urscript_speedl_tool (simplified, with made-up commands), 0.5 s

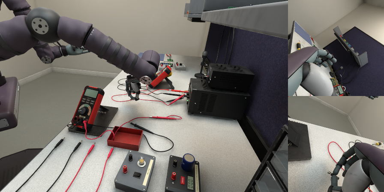R -46 394 694, 1 100 1, -61 0 79, 0, tips 17 31 121, 18 47 123, 7 37 68, -9 35 60, -22 34 54. L -318 176 955, 94 -12 -31, -30 6 -95, 114, tips 15 24 137, 21 -109 141, 4 -109 141, -13 -110 136, -28 -111 118. Camera 1206, 2 47 88, 100 -3 0

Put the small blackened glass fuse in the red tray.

right: speedl(in_tool([0.105, -0.183, -0.043, -0.01, -0.09, -0.22]), a=5)
right: rq_move(255)
right: set_thumb([0.000, 0.000, 0.000])
right: set_index([0.000, 0.000, 0.000])
right: set_middle([0.000, 0.000, 0.000])
right: set_ring([0.000, 0.000, 0.000])
right: set_little([0.000, 0.000, 0.000])
left: speedl(in_tool([0.000, 0.000, 0.000, 0.00, 0.00, 0.00]), a=5)
left: rq_move(0)
left: set_thumb([0.000, 0.000, 0.000])
left: set_index([0.000, 0.000, 0.000])
left: set_middle([0.000, 0.000, 0.000])
left: set_ring([0.000, 0.000, 0.000])
left: set_little([0.000, 0.000, 0.000])
